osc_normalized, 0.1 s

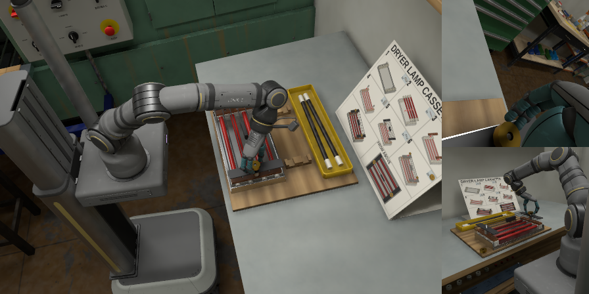R 466 -129 102, 0 0 -100, -74 -68 0, 32, tips 10 16 104, 20 60 105, 6 60 105. Base. Camera 438 -778 1009, -6 63 -78, 99 -8 -13

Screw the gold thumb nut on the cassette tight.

[0.000, 0.000, 0.000, -0.001, 0.000, 0.013, 0.10, 0.008, 0.008, 0.000, 0.000, 0.000, 0.000, 0.000, 0.000, 0.000, 0.000, 0.000, 0.000]
